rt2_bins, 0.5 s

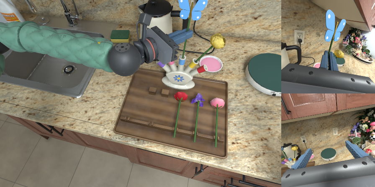R 537 -553 353, 100 2 -7, 3 -100 7, 110. L 740 -145 273, 78 -62 -5, -62 -78 4, 4. Camera 296 -197 631, 48 25 -84, 36 -93 -7

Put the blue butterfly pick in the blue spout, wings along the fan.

0 128 128 128 128 128 128 0 133 128 128 130 118 128 242
